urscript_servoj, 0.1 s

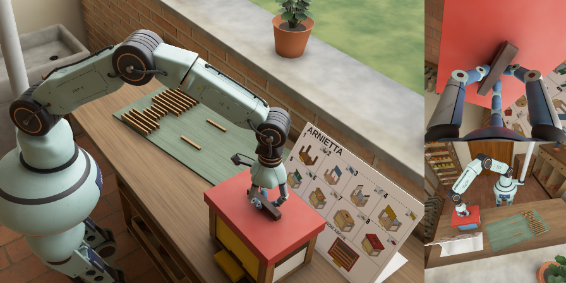R joints 37 47 67 2 62 -51, 496 -389 211, -1 -2 -100, 97 23 -2, 25, tips 0 -19 148, 17 12 146, -16 13 146. Torso joints 315. Base. Camera 81 -1082 1131, 27 70 -66, 93 -36 0
servoj([0.6536, 0.8205, 1.1728, 0.0268, 1.0801, -0.8986])
rq_move(211)
set_thumb([0.000, -0.019, 0.148])
set_index([0.017, 0.012, 0.146])
set_middle([-0.016, 0.013, 0.146])
set_torso([0.315])
set_base([0.000, 0.000, 0.0000])

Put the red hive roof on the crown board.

servoj([0.6531, 0.8249, 1.1768, 0.0268, 1.0710, -0.8981])
rq_move(238)
set_thumb([0.000, 0.010, 0.131])
set_index([0.015, -0.005, 0.141])
set_middle([-0.017, -0.005, 0.142])
